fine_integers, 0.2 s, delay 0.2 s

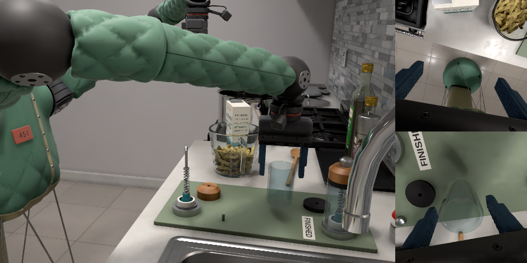R 866 -162 998, 0 0 -100, -100 0 0, 74. L 621 161 1205, 0 0 -100, 0 -100 0, 110. Camera 804 -964 1311, -15 95 -28, 99 16 1
86581,-16195,99782,22189,-22168,14,7422,62142,16092,120487,-31406,-13,31,11000

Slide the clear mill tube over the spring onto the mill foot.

86579,-16260,99837,22206,-22168,9,5022,62124,16097,120493,-31403,-13,17,11000
